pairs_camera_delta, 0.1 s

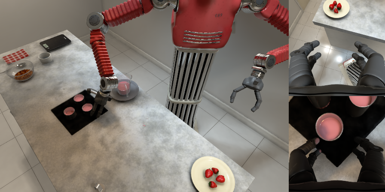R -288 72 1163, -45 60 66, 2 -73 68, 90, tips 18 -53 147, 18 53 147, -18 53 147, -18 -54 146. L 505 45 994, -36 92 17, -84 -40 36, 90, tips 19 53 147, 18 -53 147, -18 -53 146, -18 53 147. Camera 936, 1 -67 -74

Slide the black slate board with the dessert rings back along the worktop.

R: position x=-3 y=-5 z=+5 rotation rx=+0.9 ry=-0.2 rz=+0.8 grip=-1 thumb thumb_x=+0 thumb_y=+1 thumb_z=+0 index index_x=+0 index_y=+0 index_z=+0 middle middle_x=+0 middle_y=-14 middle_z=+0 ring ring_x=+0 ring_y=+25 ring_z=+0 | L: position x=-2 y=+0 z=+0 rotation rx=+0.0 ry=+0.1 rz=-0.1 grip=+1 thumb thumb_x=+0 thumb_y=+0 thumb_z=+0 index index_x=+0 index_y=+0 index_z=+0 middle middle_x=+0 middle_y=+0 middle_z=+0 ring ring_x=+0 ring_y=+0 ring_z=+0
